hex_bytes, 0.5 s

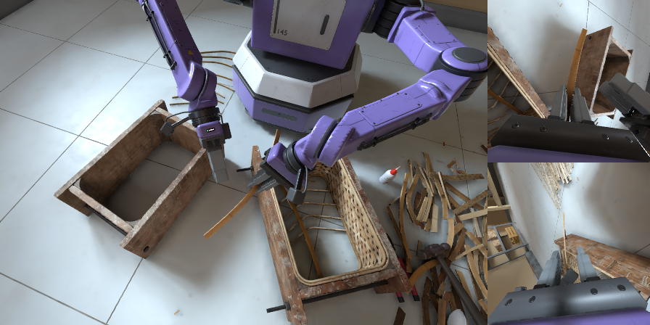R -44 494 262, 24 65 -72, -22 76 61, 32. L 44 518 251, -57 82 -2, -76 -51 39, 13. Camera 792, 2 86 52, 100 -2 0

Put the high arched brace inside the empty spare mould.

7F67B588078B8118B9B1A82287A84C7597A98A4FFF
